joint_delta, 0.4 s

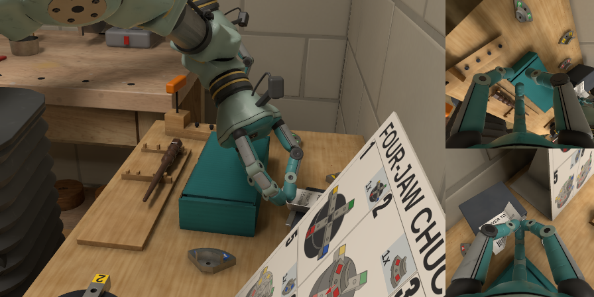R joints 114 7 -129 86 -134 107 37, 620 -180 101, 40 -62 -67, -91 -18 -37, 0, tips 0 -8 146, 5 4 146, -6 4 146. L joints 99 40 -85 103 -125 98 16, 567 156 137, 33 -16 -93, 88 -29 37, 24, tips 0 20 146, 17 -10 147, -17 -10 147. Torso joints 256. Camera 519 -728 430, 3 90 -43, 100 -3 2

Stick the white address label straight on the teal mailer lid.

R530528523522511492494500t500509496i490493493m510494494 L509470493446570478291501t500500500i500499500m500500500
